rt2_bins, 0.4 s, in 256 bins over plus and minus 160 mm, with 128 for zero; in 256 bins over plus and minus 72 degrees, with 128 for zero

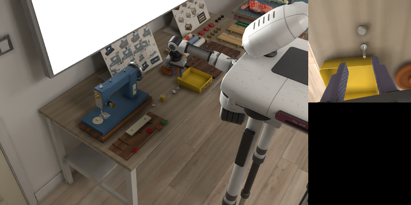R 734 -330 139, -2 -15 -99, 99 13 -4, 38. Base. Camera -81 960 1266, 45 -59 -66, -79 -61 0

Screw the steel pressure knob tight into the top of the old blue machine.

0 133 137 79 141 126 140 166 128 128 128
